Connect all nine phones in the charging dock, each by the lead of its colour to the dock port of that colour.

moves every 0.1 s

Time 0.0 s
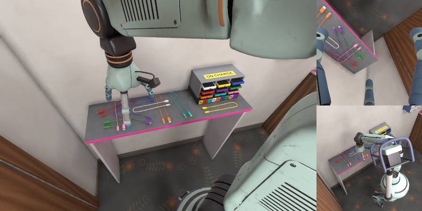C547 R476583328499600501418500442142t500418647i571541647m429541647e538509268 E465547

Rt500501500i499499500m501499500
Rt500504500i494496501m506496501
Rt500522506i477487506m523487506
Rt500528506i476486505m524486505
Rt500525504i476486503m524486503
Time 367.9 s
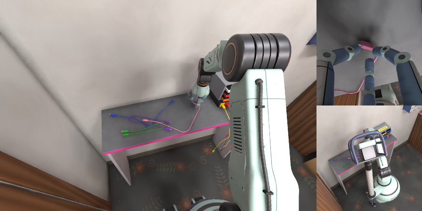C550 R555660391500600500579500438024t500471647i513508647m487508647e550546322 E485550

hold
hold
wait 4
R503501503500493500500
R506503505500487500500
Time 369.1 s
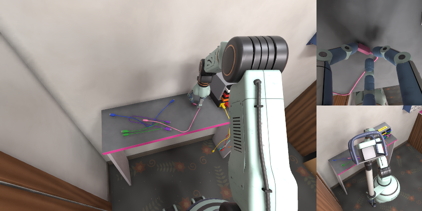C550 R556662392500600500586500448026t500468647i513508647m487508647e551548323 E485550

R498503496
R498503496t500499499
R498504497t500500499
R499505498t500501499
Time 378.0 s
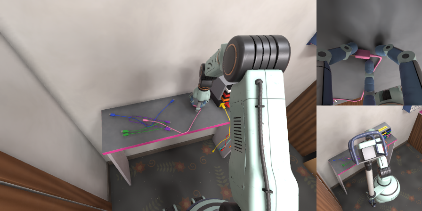C550 R557665388500600500569500428033t500468646i518510647m482511647e551547323 E485550

R500501500i501500500
hold
Ri502501500
hold
Ri502501500
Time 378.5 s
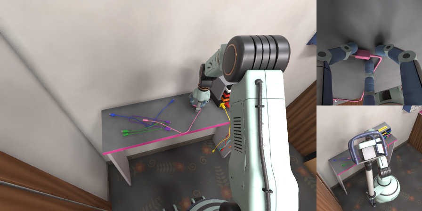C550 R557665388500600500569500428033t500468646i519511646m482511647e551547323 E485550

R500501500i502501500
R500502500
Rt500500501i501500501
Ri499499502
Ri498499502m499499501
hold
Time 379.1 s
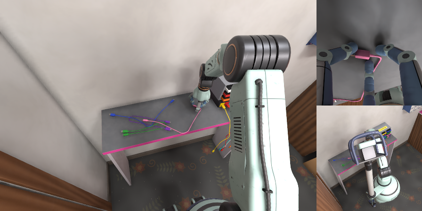C550 R557665389500600500569500428033t500468647i518510647m481510647e551547323 E485550

Rt500500499i499500499
Ri500500498m501500499
Rm501501499
Ri501500499
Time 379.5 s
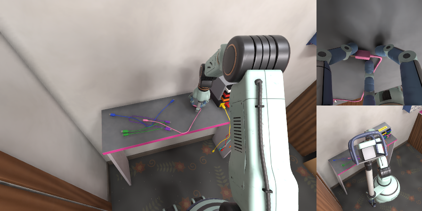C550 R557665388500600500569500428032t500469646i518510645m482511646e551547323 E485550

Rt500499501
R500499500i501500501
R500496501
R500491501t500499501i500500501
R500488500
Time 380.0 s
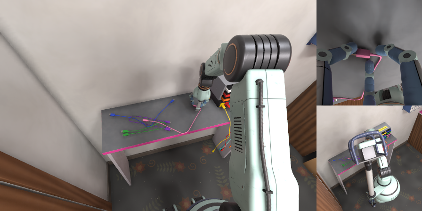C550 R557663389500600500569500428034t500467647i519510646m482511646e551546322 E485550

R500491499500499500500t500500499
Rt500501499
hold
hold
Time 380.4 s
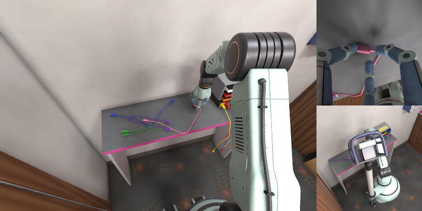C550 R557661388500600500570500428033t500468647i518510647m482511646e551545321 E485550

R500499500500496500500
R499498499500491500500
R499497498500488500500
R499497498500487500500
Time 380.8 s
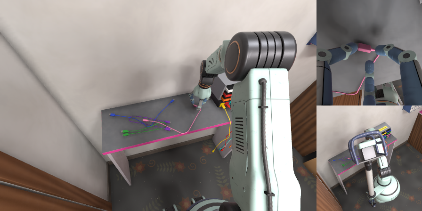C550 R557660388500600500577500437033t500468647i518510647m482511646e551544320 E485550

R500498499500490500500
hold
R500500500500499500500
hold
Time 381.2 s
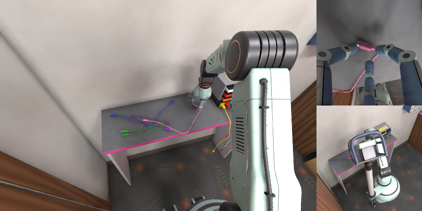C550 R556660388500600500583500444033t500468647i518510647m482511646e551544320 E485550

hold
R502500503500496500500
R504501506500492500500
R503503504500494500500
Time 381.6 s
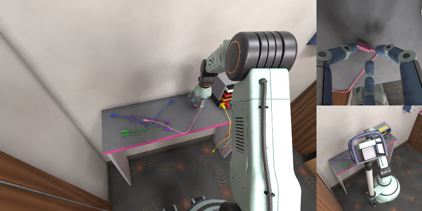C550 R557660389500600500586500449033t500468647i518510647m482511646e551545321 E485550

R501505501
R500505500
R500504500
R500503500
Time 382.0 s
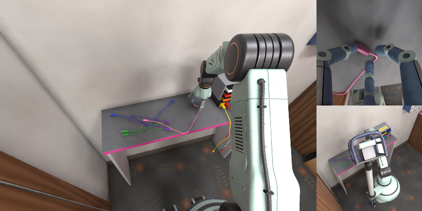C550 R557662389500600500587500451033t500468647i518510647m482511646e551546322 E485550

R500503500
hold
hold
Rt500501500
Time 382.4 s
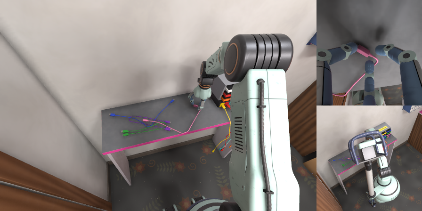C550 R557662389500600500587500451034t500468647i518510647m482511646e551546322 E485550

Rt500502500
hold
R500501499
R499501498
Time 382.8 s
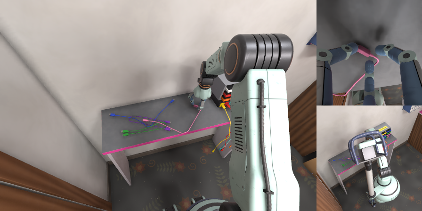C550 R557663389500600500587500451033t500469647i518510647m482511646e551546322 E485550

Rt500499500
R499500498
R499500497t500498500
R498501497t500498500
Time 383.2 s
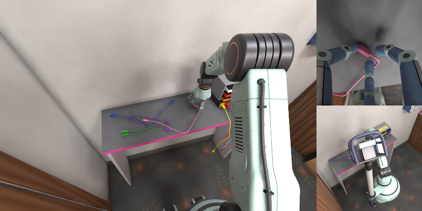C550 R557663388500600500587500451033t500468647i518510647m482511646e551545321 E485550

R498501498
R499501498t500500499
R499501498t500502499
R499501499t500503500
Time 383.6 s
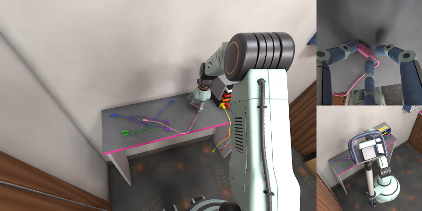C550 R556663387500600500587500451034t500467646i518510647m482511646e551545321 E485550

R499501499t500504501
Rt500504501
Rt500503501
Rt500500501
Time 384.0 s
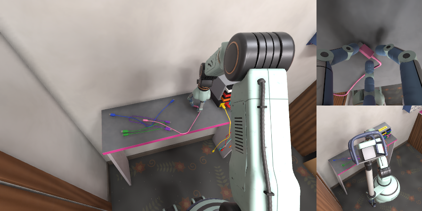C550 R556663387500600500587500451031t500471647i518510647m482511646e551545321 E485550

Rt500497500
Rt500494499
R500501500t500492499
R499501499t500495499
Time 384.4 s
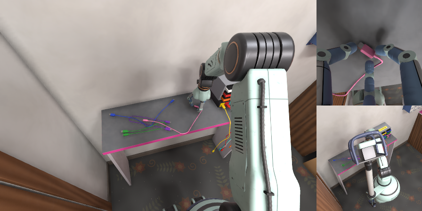C550 R556663387500600500587500451035t500466646i518510647m482511646e551545321 E485550

R499501498t500501500
R499502499
R499502499t500503500
R499502499t500502500
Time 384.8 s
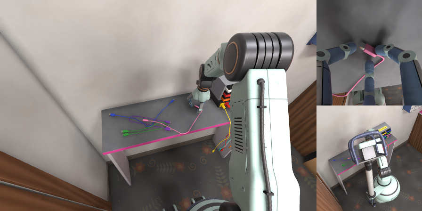C550 R556664386500600500587500451034t500467646i518510647m482511646e550545321 E485550

hold
R500502500
hold
hold
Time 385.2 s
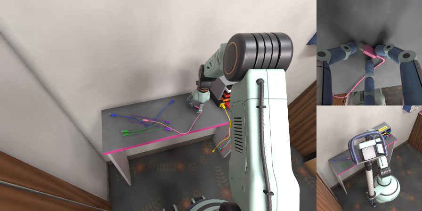C550 R556665386500600500587500451034t500468646i518510647m482511646e550545321 E485550

hold
R500495500
R500490500501500500500
R500488500506500497500
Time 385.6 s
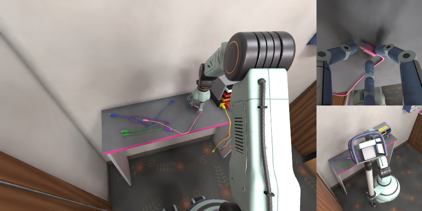C550 R556663386500600501587500451034t500468646i518510647m482511646e550544320 E485550

R500488499511500493500
R501491500513500492500
R503496501513500492500
R503499501513499492500
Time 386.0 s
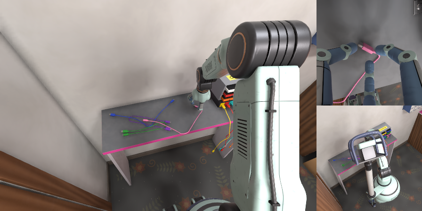C550 R557659387511598519587500450034t500468646i518510647m482511646e547537314 E485550

R502500501512499493500
R500500501507500497500
R499501500502500499500
hold
